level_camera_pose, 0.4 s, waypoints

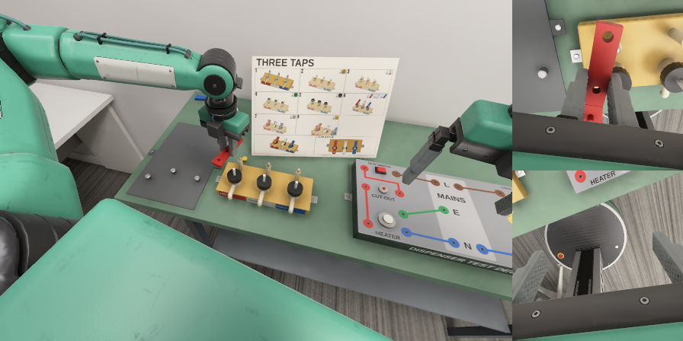R 286 259 167, 0 100 0, 90 0 -43, 110. L -75 420 398, 0 100 0, 87 0 -49, 21. Base. Head 25 52. Camera 547, 0 79 61, 100 0 0
R571565292500600500590500457110 L481605350500600500587500451021 B500500500 E500500

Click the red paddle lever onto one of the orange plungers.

R572565292500600500590500457110 L485607341500600499597500474011
